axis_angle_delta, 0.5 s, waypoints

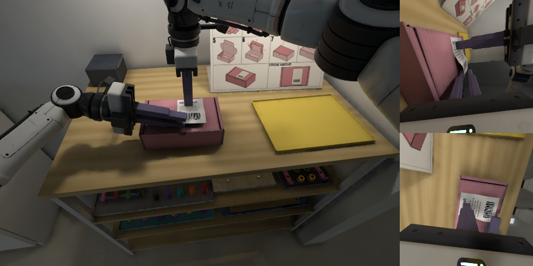R 582 -38 79, 0 0 -100, -100 6 0, 0. L 499 -11 86, -13 -96 -23, -2 -23 97, 12. Head -8 48. Camera 147 -11 423, 66 -9 -74, -14 -99 0

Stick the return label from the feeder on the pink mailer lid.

right position: 0.0 -0.1 -0.3; rotation: -0.59 0.72 0.35 0.2; gripper: 0.0
left position: -1.7 0.7 0.1; rotation: -0.76 0.49 0.43 0.1; gripper: 1.2
head: 0.0 -0.1
